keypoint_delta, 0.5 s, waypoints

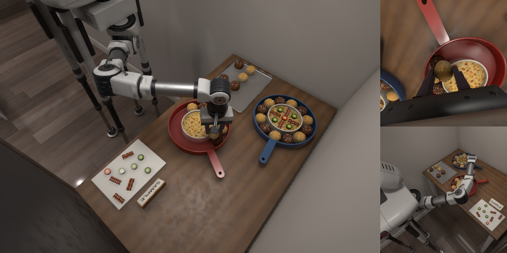R 91 737 455, 1 100 -1, -100 1 -7, 43. Camera 830, 0 84 54, 100 0 0

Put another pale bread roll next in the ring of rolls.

R477507469495501499504500500
